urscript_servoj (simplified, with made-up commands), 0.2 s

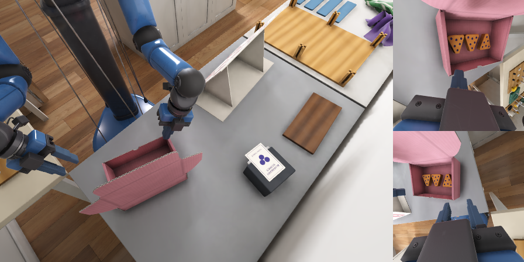R joints -2 14 109 23 -108 -1, 535 -119 179, 21 38 -90, 25 -91 -32, 40. L joints 7 17 96 27 -112 -6, 529 173 128, 2 -42 -91, -17 -89 41, 0. Torso joints 739. Base. Camera 857 141 748, -43 18 -89, 40 92 0
right: servoj([-0.0303, 0.2392, 1.9076, 0.4001, -1.8842, -0.0139])
right: rq_move(147)
left: servoj([0.1143, 0.2881, 1.6696, 0.4693, -1.9465, -0.1059])
left: rq_move(255)
set_torso([0.739])
set_base([0.000, 0.000, 0.0000])

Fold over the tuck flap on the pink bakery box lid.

right: servoj([0.0281, 0.3263, 1.7827, 0.5909, -1.8578, 0.2621])
left: servoj([0.1753, 0.2851, 1.6235, 0.5839, -1.9168, 0.0466])
